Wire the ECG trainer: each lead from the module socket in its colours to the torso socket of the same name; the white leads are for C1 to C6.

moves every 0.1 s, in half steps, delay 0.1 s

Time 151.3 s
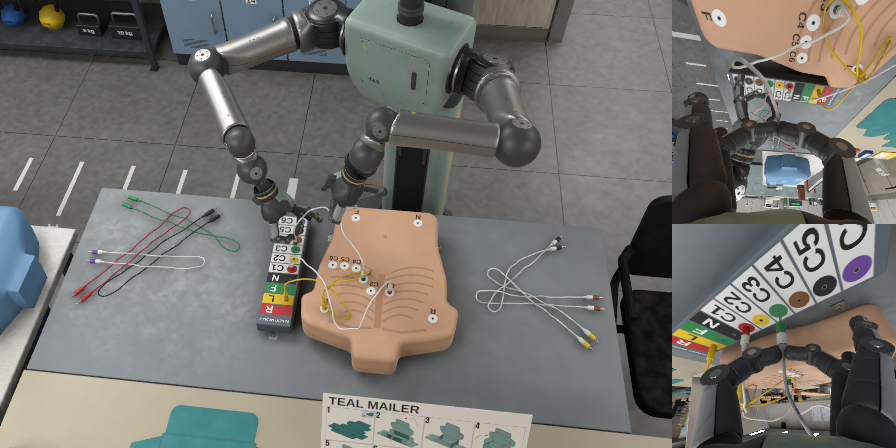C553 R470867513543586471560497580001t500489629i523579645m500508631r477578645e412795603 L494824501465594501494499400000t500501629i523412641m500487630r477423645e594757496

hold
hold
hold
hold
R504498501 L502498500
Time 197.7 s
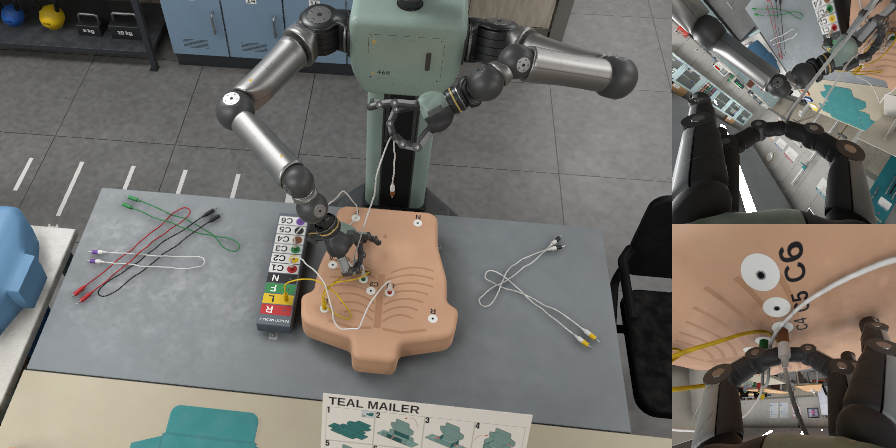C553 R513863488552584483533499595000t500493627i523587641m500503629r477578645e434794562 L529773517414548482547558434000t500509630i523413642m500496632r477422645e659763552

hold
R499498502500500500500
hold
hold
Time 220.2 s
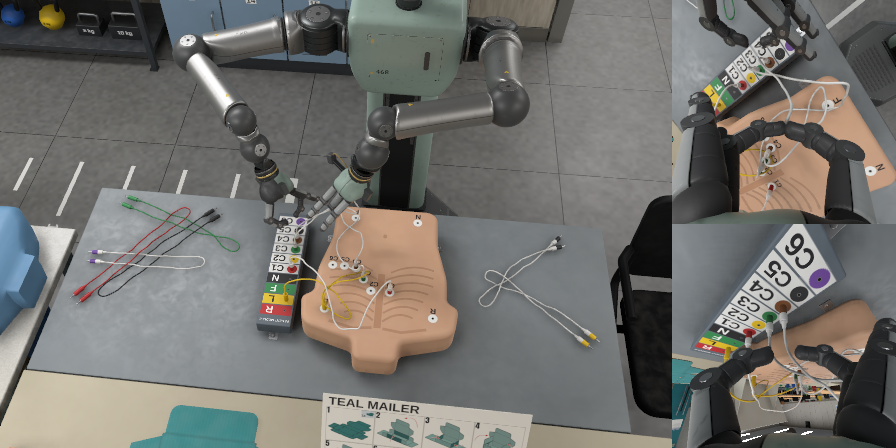C553 R467855522536586464573498568021t500480629i523599632m500519630r477600631e402787610 L501841514468595503565520573000t500509630i523413642m500495632r477422645e596767530

R517444484r500502498 L523566468498454499500
R513466486 L514530480498464499500t500493495m500513491
R507486496 L507472494e499478504
Rr500502498 L502434501t500491494m500514490
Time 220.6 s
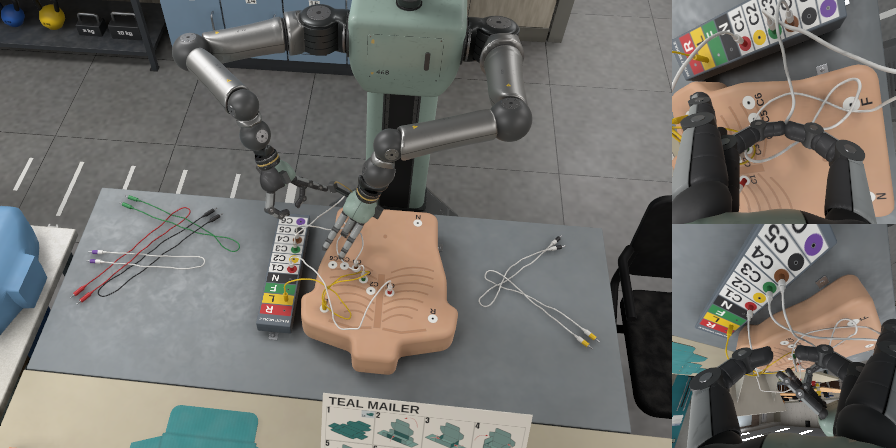C553 R470845519536586465573497568022t500479629i523602629m500519630r477601631e403785607 L504850507469595494542520589000t500509630i523413642m500495632r477422645e598771530

L501426504t500493495m500512492r500501500
R502498501r500503497 L503444503500498500500t500498500i500496497m500506497r500497499
L504472501t500518511i500492494m500483511r500487493
L506486499500500500500t500541515i500487490m500454515r500486492
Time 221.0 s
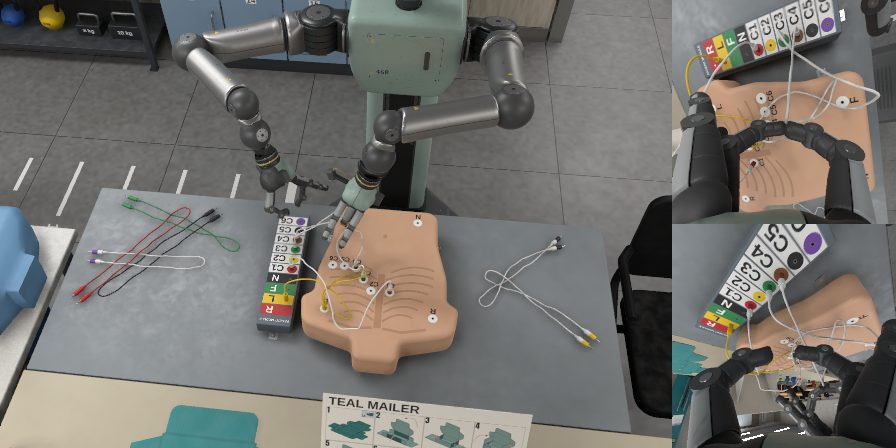C553 R469845519536586465573497568022t500479629i523602629m500519630r477601631e403785606 L504837507469595493541520589000t500510632i523413641m500495634r477419644e598764531

L506486500t500547513m500445513r500481487
L505484505t500539507r500485489
L505480505t500524501i500494495
L505478503t500513500r500494495
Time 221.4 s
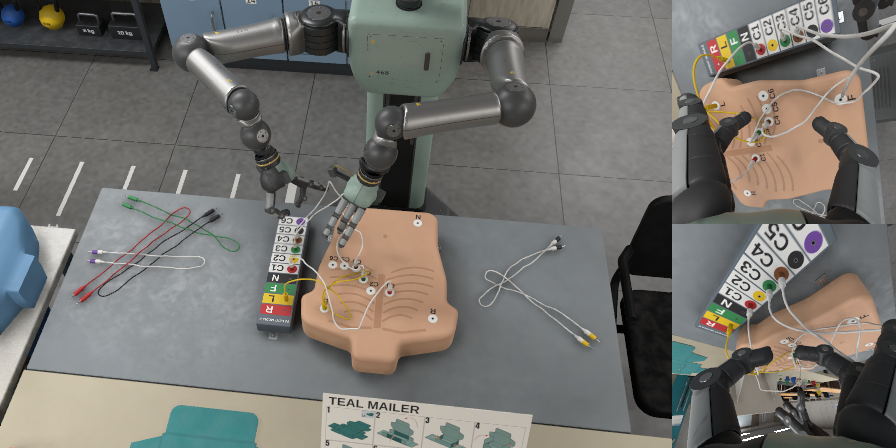C553 R470845519536586465573497569022t500479629i523602629m500519630r477600631e403785606 L505834507469595493542520589090t500552646i523405635m500445647r477401632e599763531

L507478502
L507478502
L507480502
L505486503
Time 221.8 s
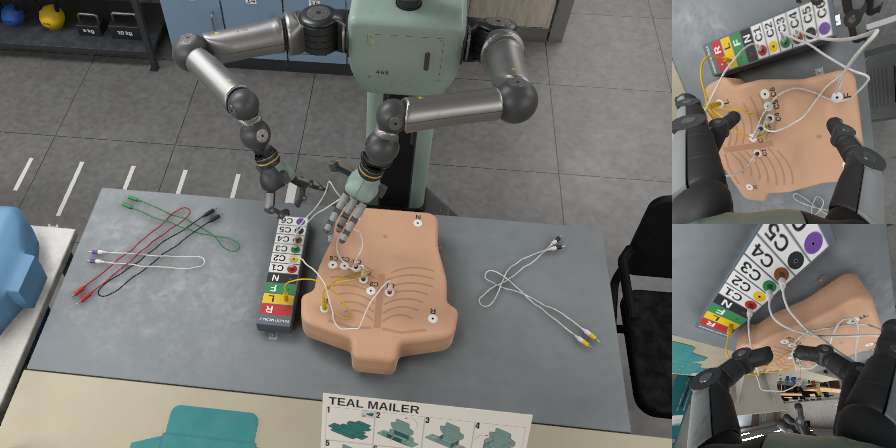C553 R470845519536586465573497569022t500479629i523602629m500519630r477600631e403785606 L506830507469595493542520589102t500561645i523405635m500441647r477398629e599761532

hold
hold
hold
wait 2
L505498503
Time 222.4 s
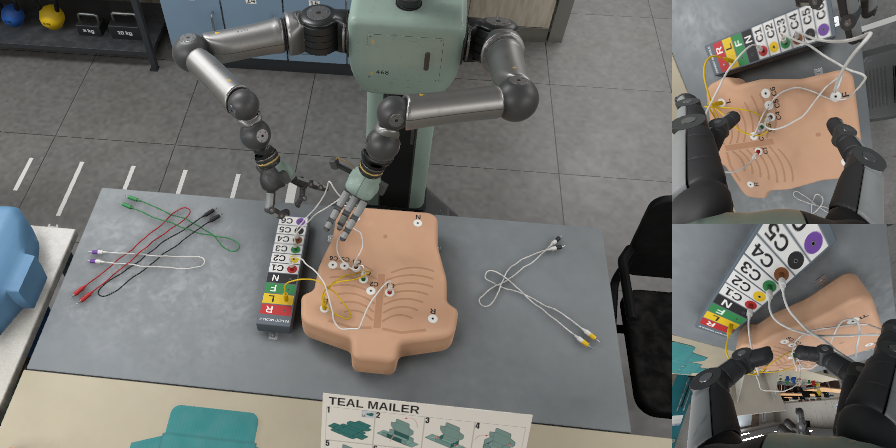C553 R470845519536586465573497569022t500479629i523602629m500519630r477600631e403785606 L506829507469595493542520589102t500561645i523405635m500441647r477398629e600760532

hold
hold
L505496503500502500500t500499500i500493494
L511478501498510500500t500496500m500504500
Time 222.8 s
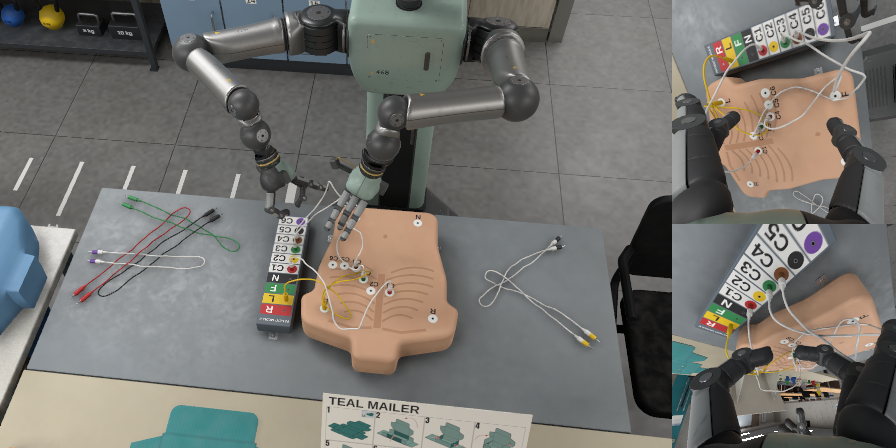C553 R470845519536586465573497569022t500479629i523602629m500519630r477600631e403785606 L506829508469595493542520588102t500561645i523404635m500441647r477398629e600760532

L523460501497520503500t500492500m500507500e523466511
L547456497495530503500t500489500m500510500e545456516
L568464491493540504500m500511500e563470513
L588484482493550504500t500493500m500512497e577490510
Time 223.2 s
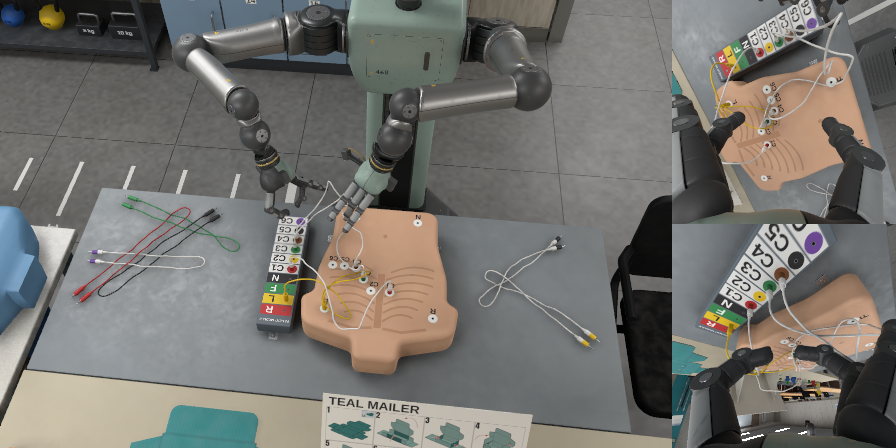C553 R470845519536586465573497569022t500479629i523602629m500519630r477600631e403785606 L518820506466594497564525573082t500551645i523400631m500451647r477398629e610753535

L605506476490556502500t500495499m500512492e583502510
L611526472488556503500t500495499m500512488e581510513
L613538472488552501500t500493496m500511487
L611546474487548499500t500492493m500510491
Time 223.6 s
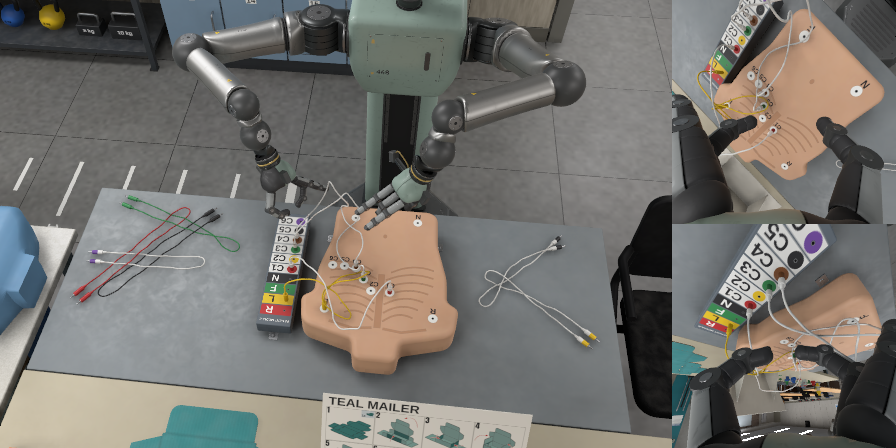C553 R470845519536586465573497569022t500479629i523602629m500519630r477600631e403785606 L539826500465594503585531543063t500546644i523400631m500466636r477398629e629755538

L607552473487546497500t500492490m500510495
L605558474486544495500t500491487m500510498
L602560472486540495500t500490489m500510499
L602564472486538493500t500491493m500505500
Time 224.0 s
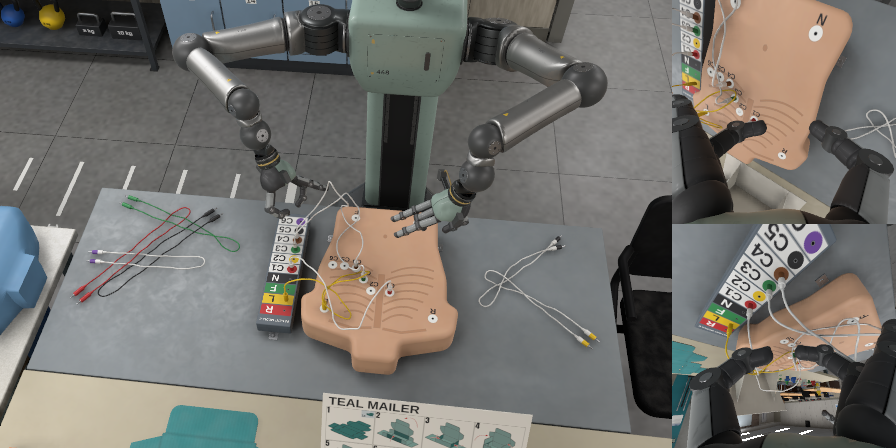C553 R470845519536586465573497569022t500479629i523602629m500519630r477600631e403785607 L562838494468595505594531510040t500534632i523400631m500477631r477398629e641759541

L598564473486536493500t500493497m500505500
L598568473487536491500t500494500m500504500
L595570474487534489500t500495501
L591572475486532487500t500493501e508514500
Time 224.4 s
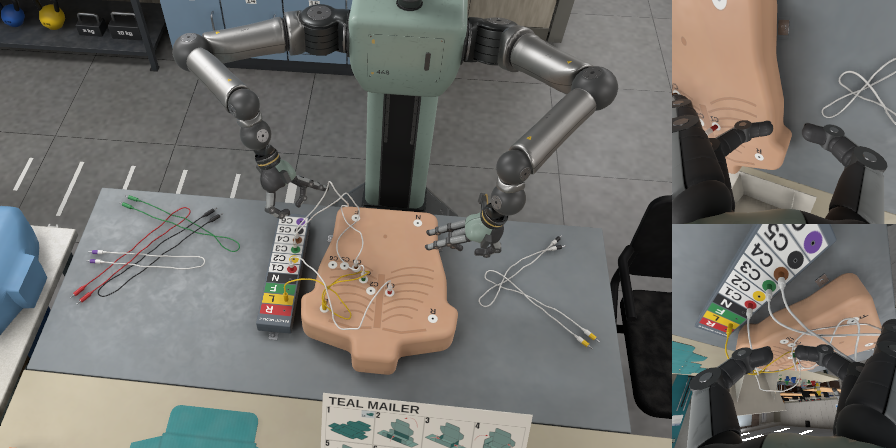C553 R470845519536586465573498569022t500479629i523602629m500519630r477600631e403785607 L583854488475597503595525481027t500527629i523400631m500482631r477398629e647764543

L589570476488532486500e503516497
L581568478488530484500t500495500e500528492
L566560482490526484500t500496499e500538490
L546548486492522485500t500501500m500501500e493530489
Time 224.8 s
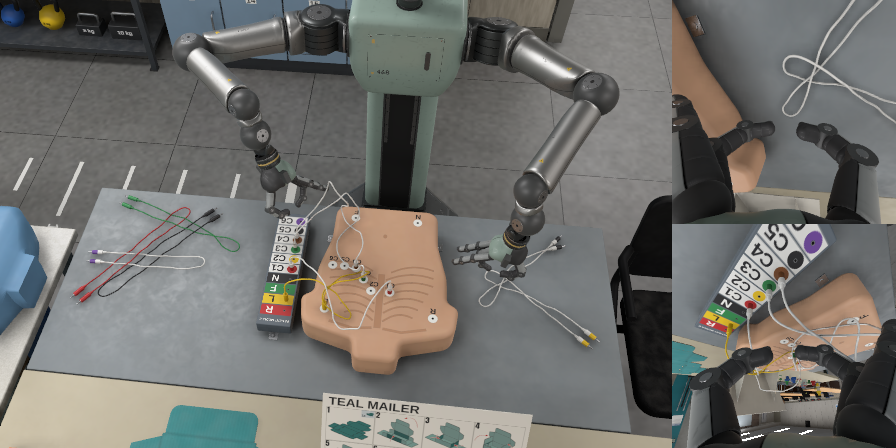C553 R470845519536586465573498569022t500479629i523602629m500519630r477600631e403785607 L601869482486599499590512459021t500522629i523400631m500483630r477398629e648769542

L529538493495518487500t500498498i500499499m500506497r500502502e487518489
L512518497496510491500t500499500i500498498m500499500r500499500
L504504501t500498499m500501499r500500501
Lt500498501i500497497m500497502r500500499
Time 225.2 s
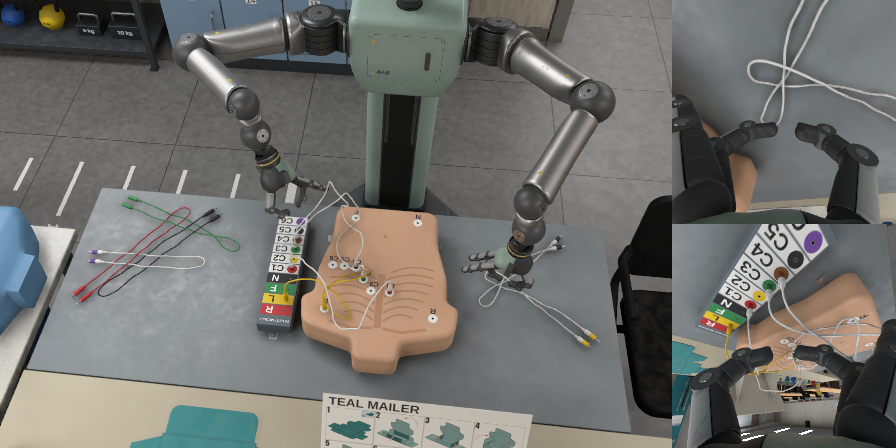C553 R470845519536586465573498569022t500479629i523602629m500519630r477600631e403785607 L605874481493600498587505451018t500520629i523400632m500485630r477397629e647771541

Li500496497m500498501
Lt500499500r500499499
hold
L498498500i500499499
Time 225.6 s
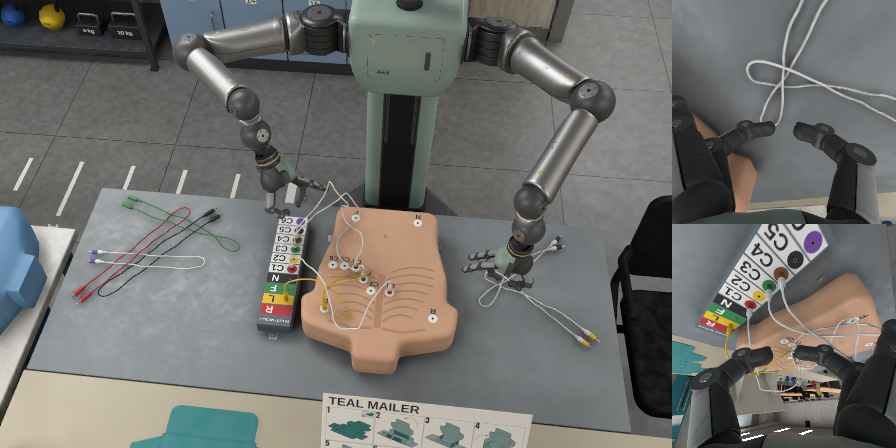C553 R470845519536586465573498569022t500479629i523602629m500519630r477600631e403785607 L605874481493600498587505451018t500519629i523397629m500483630r477397629e647771541

hold
hold
R500500502
hold
hold
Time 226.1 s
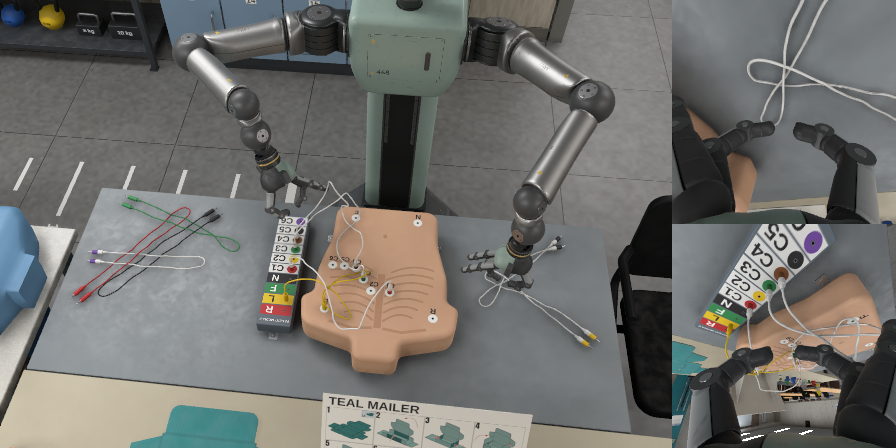C553 R470845519536586465573498569022t500479629i523602629m500519630r477600631e403785607 L605874481493600498587505451018t500519629i523397629m500483631r477397629e647771541

hold
L495522503
L490546502498498500500
R500498502 L492558502
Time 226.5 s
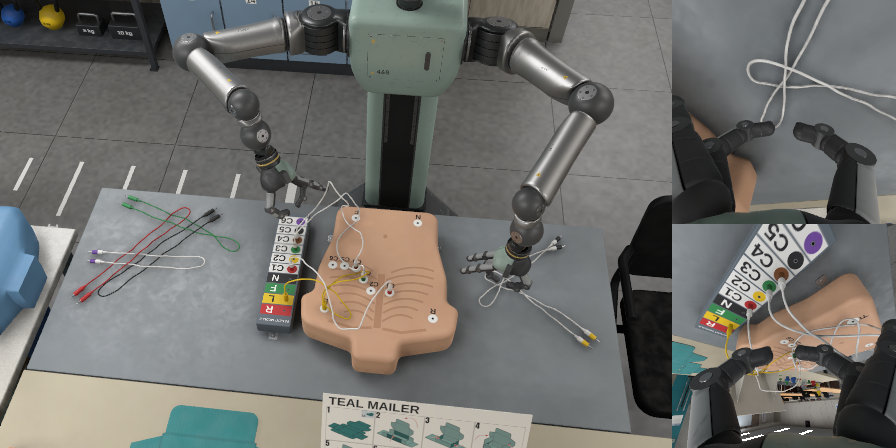C553 R470845519536586465573498569022t500479629i523602629m500519630r477600631e403785607 L603881481493600497588505452018t500519629i523397629m500483631r477397629e646774540

L494556501
L497546503
L499532502
L499516502e497522497
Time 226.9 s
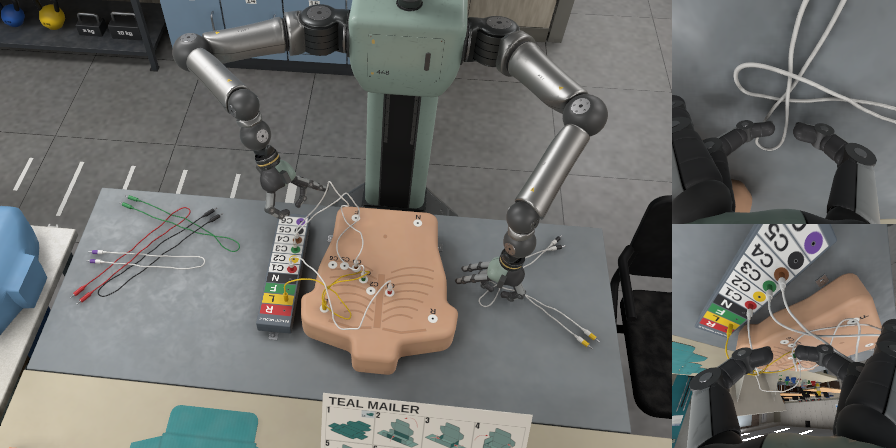C553 R470845519536586465573498569022t500479629i523602629m500519630r477600631e403785607 L602890481493600497588505452018t500519629i523397629m500483630r477397629e644780538

L500508502t500498500m500502500e498522499
Lt500495500m500504501
L502506501t500496501
Lt500496501m500499501
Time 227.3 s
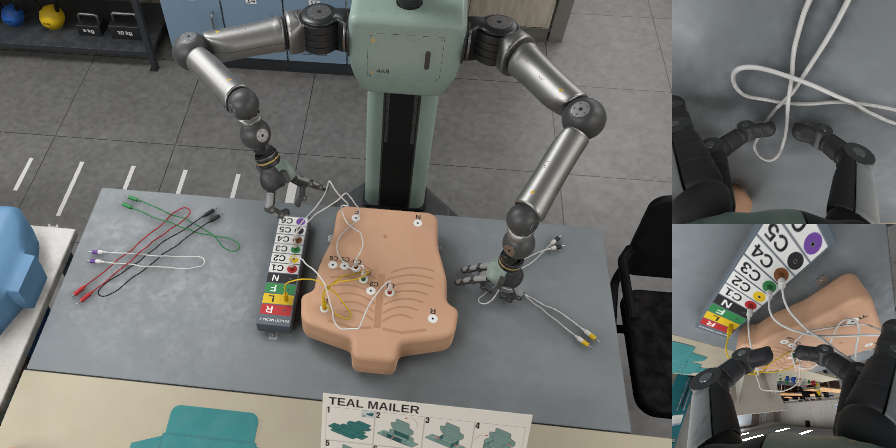C553 R469845520536586465573498569022t500479629i523602629m500519630r477600631e403785607 L602890481492600497588505452013t500516628i523397629m500485630r477397629e644782538

L502506501500498500500t500497501
Lt500497501
Lt500497500
hold
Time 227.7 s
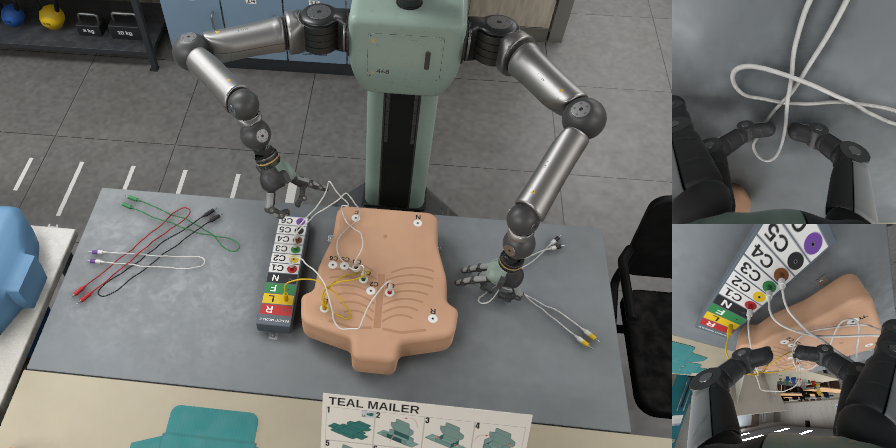C553 R470845519536586465573498569022t500479629i523602629m500519630r477600631e403785607 L602890481492600496588505453011t500512628i523397629m500483630r477397629e645783538

Lt500497500
Lm500499501
Lt500498501
Lt500498501
Lt500498501
Lt500498501
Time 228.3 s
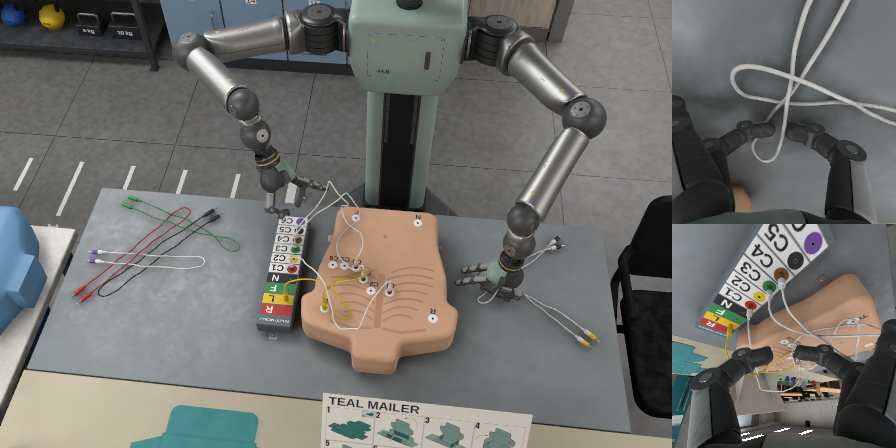C553 R470845519536586465573498569022t500479629i523602629m500519630r477600631e403785607 L602890481492600497588505453008t500509628i523397629m500483629r477397629e645783538

Lt500497501
hold
Lt500498501
Lt500497501
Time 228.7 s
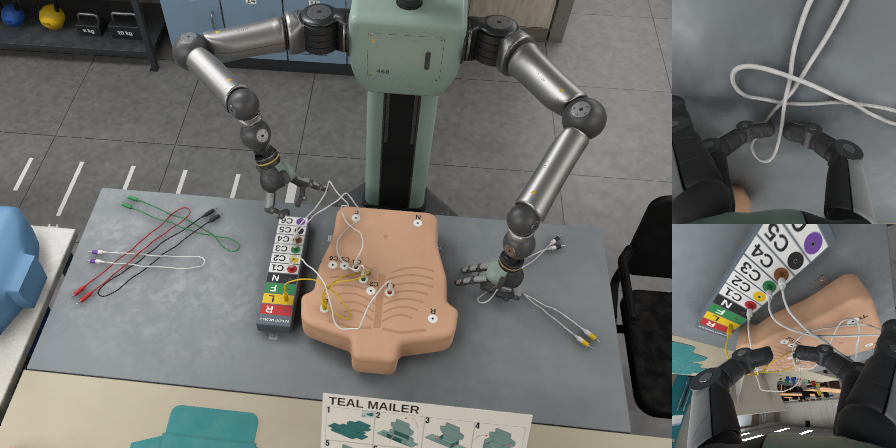C553 R470845519536586465573498569022t500479629i523602629m500519630r477600631e403785607 L602890481492600497588505453005t500506628i523397629m500483629r477397629e645783538

hold
Lt500497501
Lt500497501
Lt500500499i500501501m500503500r500501501
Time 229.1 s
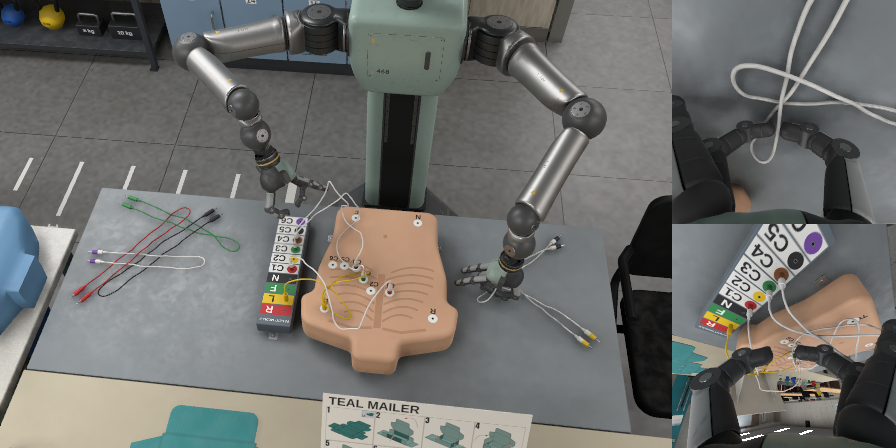C553 R470845519536586465573498569022t500479629i523602629m500519630r477600631e403785607 L602890481492600497588505453002t500503628i523397629m500483629r477397629e645783538

Lt500496496i500505504m500511496r500505504
Lt500492493i500506505m500517492r500506505
Lt500491493i500506505m500517491r500506505
Li500506505r500506505
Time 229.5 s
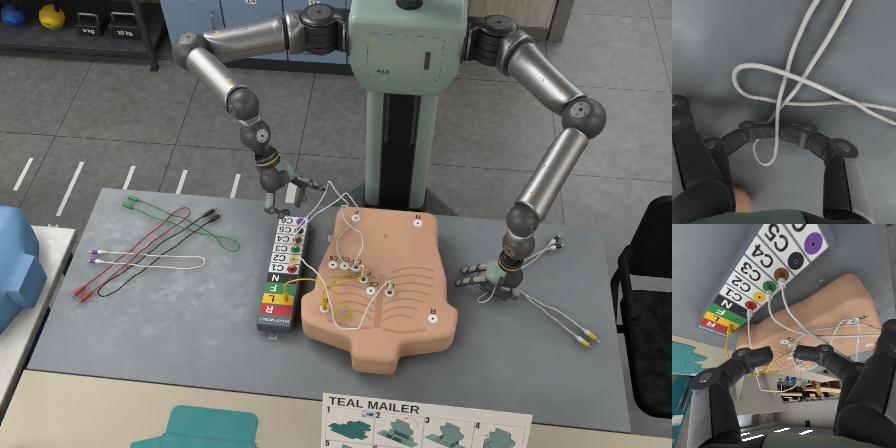C553 R469845519536586465573497568022t500479629i523602629m500519630r477600631e403785607 L602890481492600497588505453000t500502626i523401632m500487627r477402632e644783538

Li500506505m500515493r500506505
Lt500492495i500506505r500507505
Li500506505r500507504
L505500503i500507505r500507504
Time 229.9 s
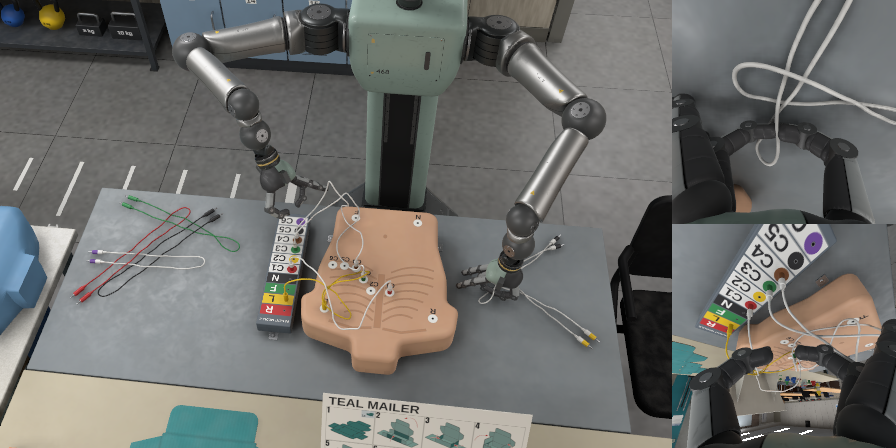C553 R470845519536586465573498569022t500479629i523602629m500519630r477600631e403785607 L602890481492600497588506453000t500502626i523403634m500487627r477407637e644783538

L505484503i500508505r500507504
L505466503i500507505r500507504
L502452501i500506504r500507504
L503444503i500506504r500507504
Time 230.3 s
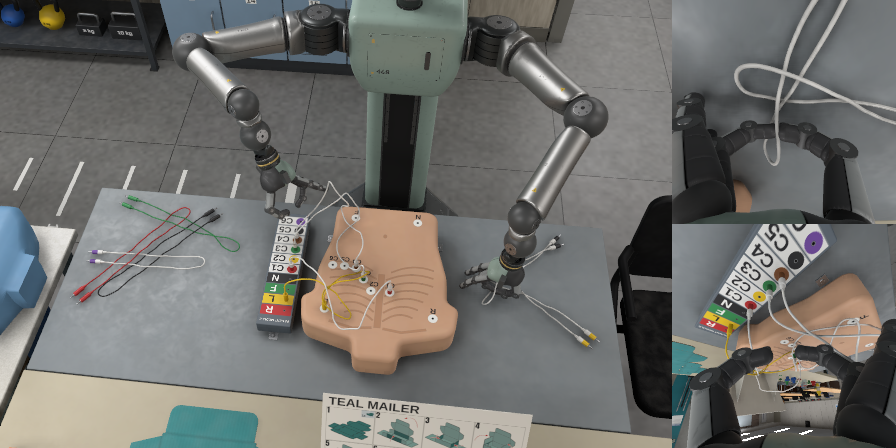C553 R470845519536586465573497569022t500479629i523602629m500519630r477600631e403785607 L603886481492600497588505453000t500502626i523411639m500487627r477414641e646780539

L504436507i500504502r500507503
L507428511i500502501r500506503
L508418515
L511410518500502502500i500502501e520456522
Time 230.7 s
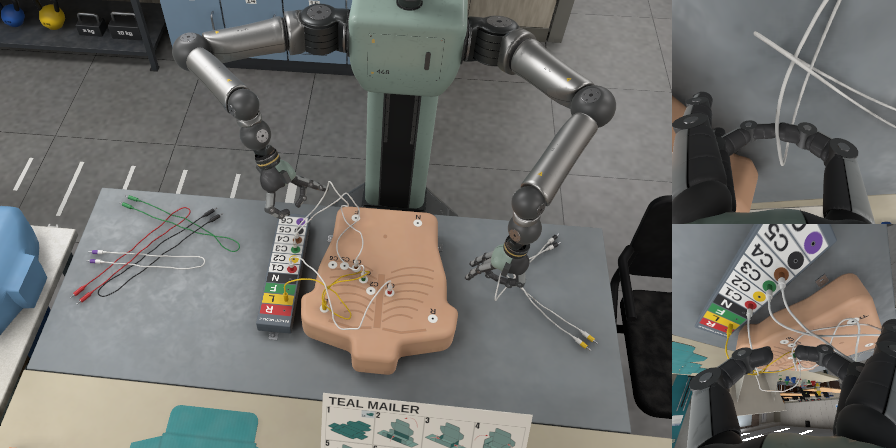C553 R470845519536586465573498569022t500479629i523602629m500519630r477600631e403785607 L604871482492600496588505453000t500502626i523415642m500487627r477422645e650772542

R502498501 L514406521497502505500e531456532
R503496503 L516410523494502508500e541466539
R505494503500498498500 L516406525491502513500i500502501e549472548
R507492502 L519410526489504515500i500502501e550478553
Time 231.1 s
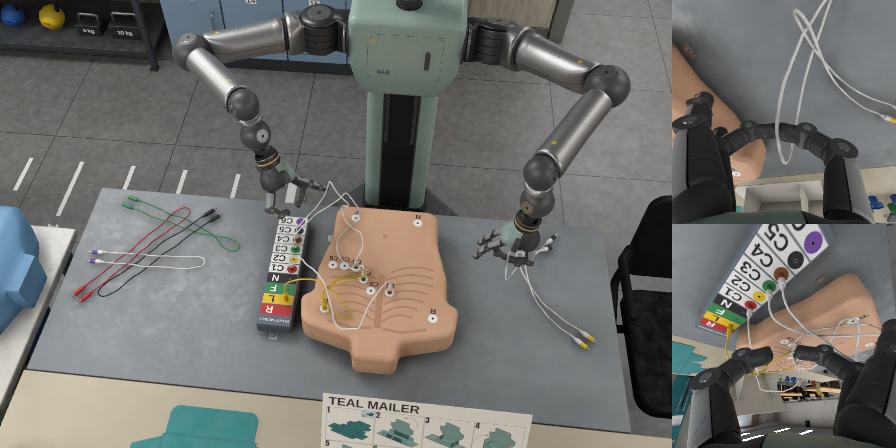C553 R470845519536586465573497569022t500479629i523602629m500519630r477600631e403785607 L606851487488599493587507451000t500502626i523417643m500487627r477423645e660764552

R509492502500498498500 L516406525486506518500
R511492503498496499500 L516408525484506518500
R514490505498494499500 L516408521483506521500i500501500
R516490504499494496500 L512408516482508525500
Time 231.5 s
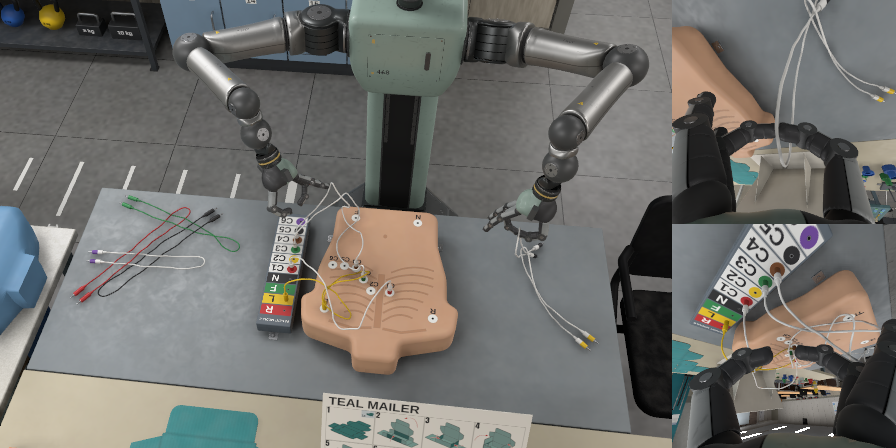C553 R472843520538585465571497571022t500479629i523602629m500519630r477600631e403785606 L610831492474595482584513446000t500502626i523418644m500487627r477423645e673763567

R517488504497494497500 L506408509480508528500i500502500
R517488502497494497500 L503406505479510530500i500503501
R519488503497492497500 L503402503477510531500
R522486505497490497500e502492493 L505400503477510532500
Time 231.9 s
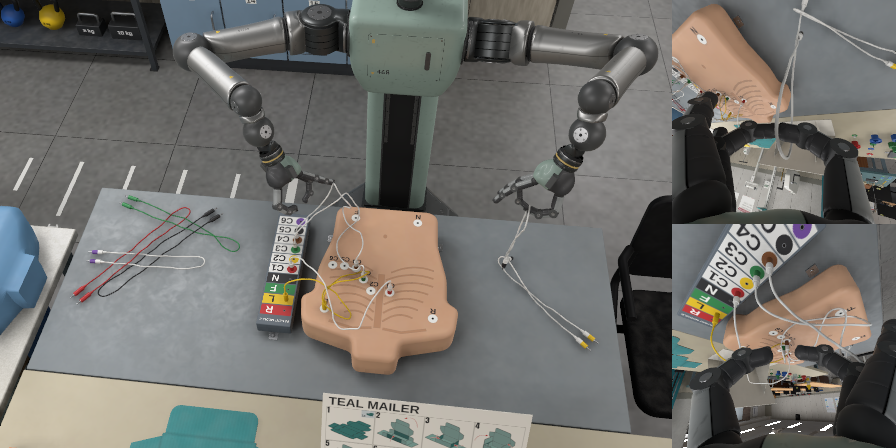C553 R476841520542584466567496574022t500479629i523602629m500519630r477600631e403785606 L611810493453583470576520438000t500502626i523421644m500487627r477423645e681768579

R528486505497486497500 L503388503480510534500
R532484502497484497500 L499382504482510533500
R533486502497484497500 L477384508487508530500e503490514
R531486501495482497500 L451392512494506524500
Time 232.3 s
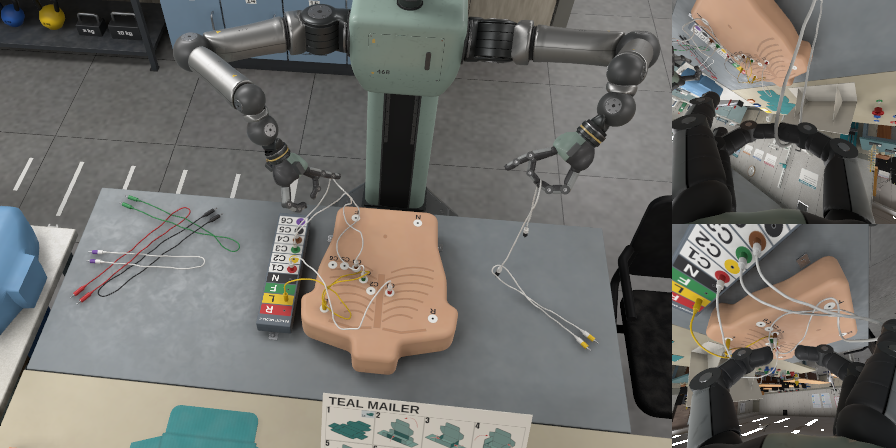C553 R483838521548582469558497582022t500479629i523602629m500519630r477600631e404783603 L609782494431562463564529429000t500502626i523422645m500487627r477423645e684770585

R527488501498482499500 L423406521500502516500
R525490502498486500500 L403422526507500511500
R523490501498488500500 L392434529510498506500
R521490501498488500500 L388444530511498501500
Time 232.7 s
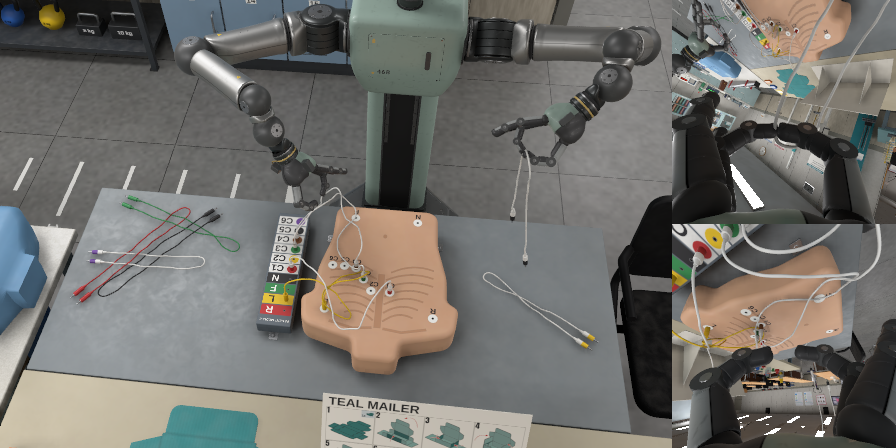C553 R489836521552581473549498587022t500479629i523602629m500519630r477600631e406783598 L593766498426557465561536429000t500502626i523422645m500487627r477423645e679762579

R518488500498488500500 L383450533512496499500e455440460
R516490500499488502500 L383458533514494499500e447434460
R516490500500488502500 L381464534514494497500e437434456
R514490499500490502500 L380470532514494497500e429438454
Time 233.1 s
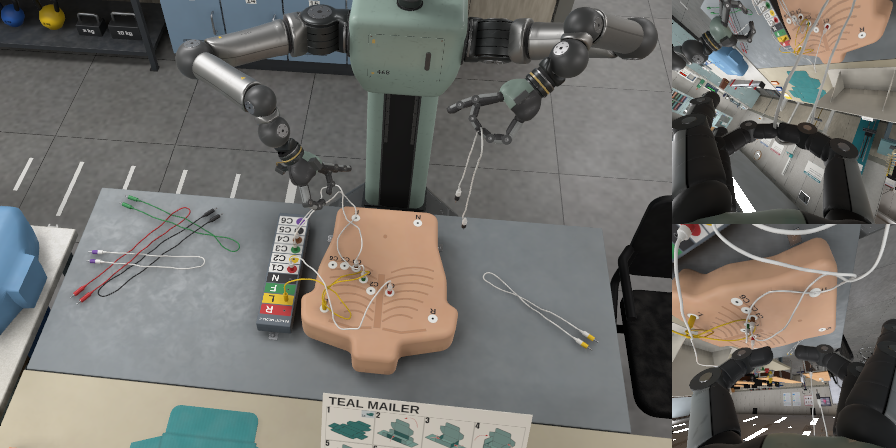C553 R493833520553582478539499592022t500479629i523602629m500519630r477600631e408781594 L564756505428562469564543437000t500502626i523422645m500487627r477423645e668748570

R512490499500490502500 L384480531511494495500e426444459
R512488499500490502500 L390488531509496496500e423448464
R512488499499492504500 L402492529510496498500e428458468
R513490501499494504500 L410496527508496498500e431466472
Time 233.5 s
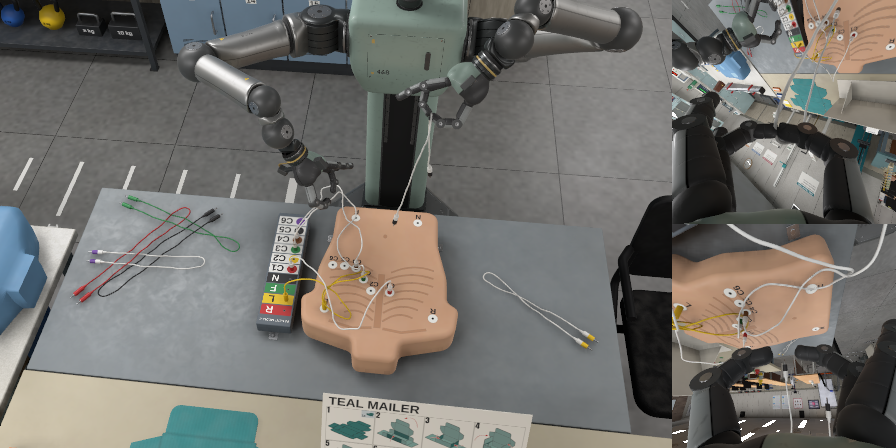C553 R496832520553583482533499594022t500479629i523602629m500519630r477600631e410779589 L542753511431567471568545442000t500502626i523422645m500487627r477423645e651736562

R509492502500494502500 L425498523e441474478
R508492500 L435498520502500500500
R506492500500496502500 L445498518
R504494501 L454498515
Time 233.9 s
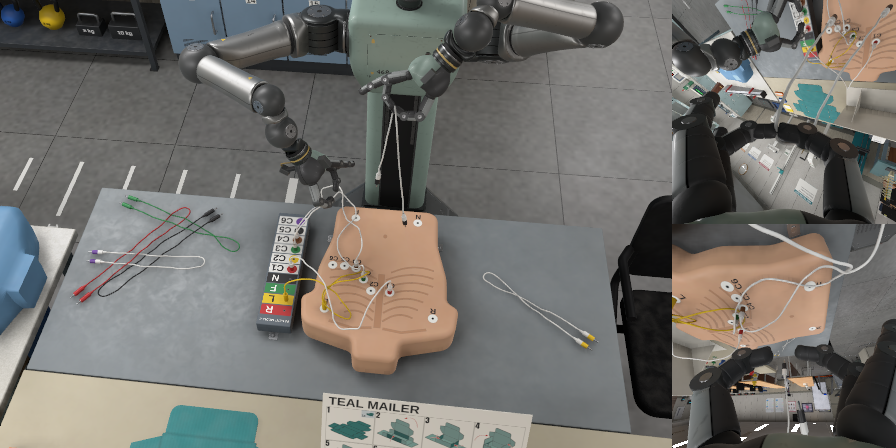C553 R497830519553583484530500595022t500479629i523602629m500519630r477600631e412778587 L525753515433569473569546445000t500502626i523422645m500487627r477423645e640731558

R504496501500498500500 L468498512
R506496500500498500500 L478498510
R504496501 L489498505
hold
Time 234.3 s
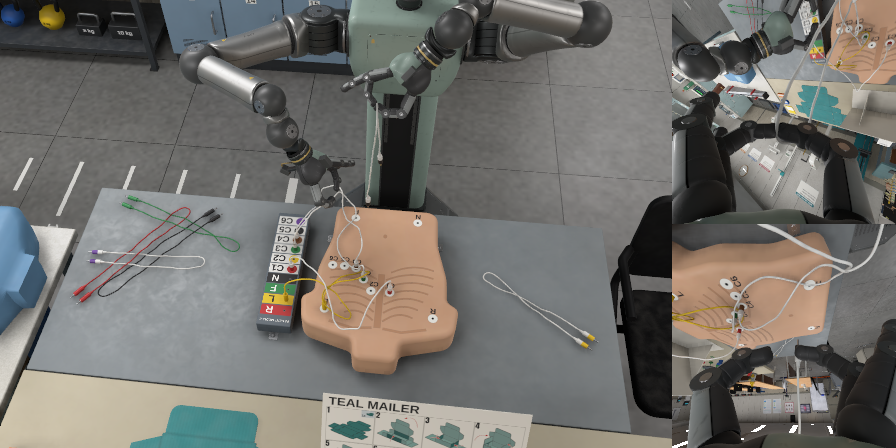C553 R498829519553584485528500596022t500479629i523602629m500519630r477600631e412778586 L518753517433569473569546445000t500502626i523422645m500487627r477423645e635730557

L503498503
hold
hold
hold
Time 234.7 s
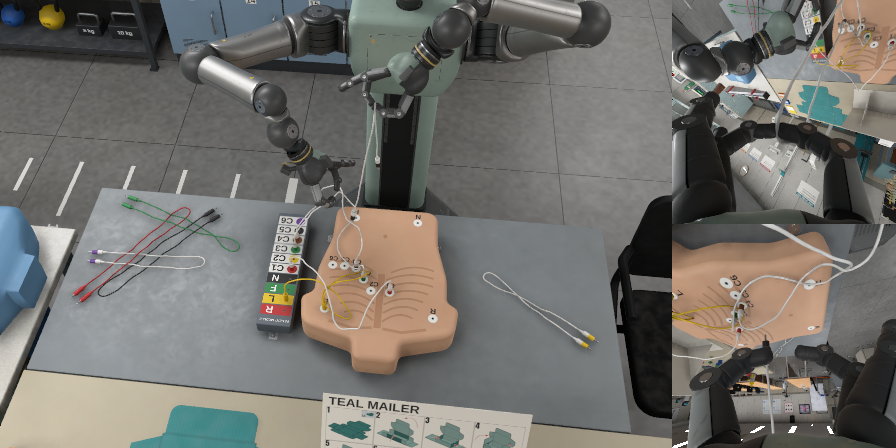C553 R498829519552584485528500596022t500479629i523602629m500519630r477600631e412778586 L518753517432568473569546445000t500502626i523422645m500487627r477423645e635730557

L504498501
hold
L505498503
L503498503
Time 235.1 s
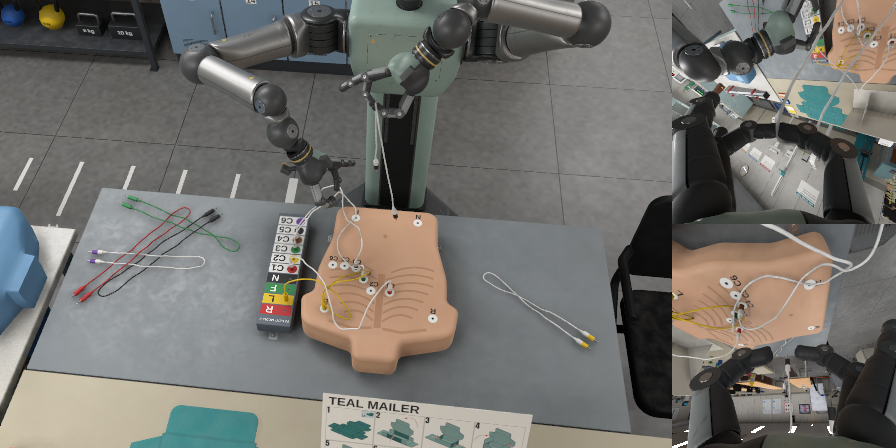C553 R498829519552584485528500596022t500479629i523602629m500519630r477600631e412778586 L518753517432568473569546445000t500502626i523422645m500487627r477423645e636730557

hold
hold
hold
hold
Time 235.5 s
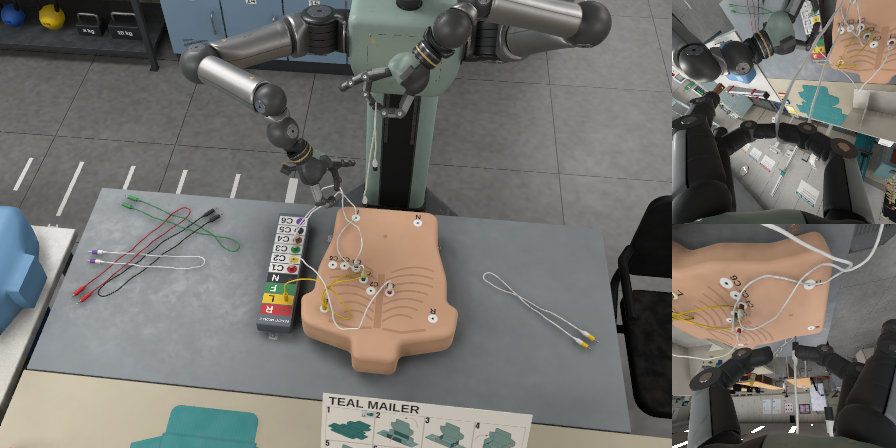C553 R498829519552584485528500596022t500479629i523602629m500519630r477600631e412778586 L518753517432568473569546445000t500502626i523422645m500487627r477423645e636730557

hold
hold
hold
hold
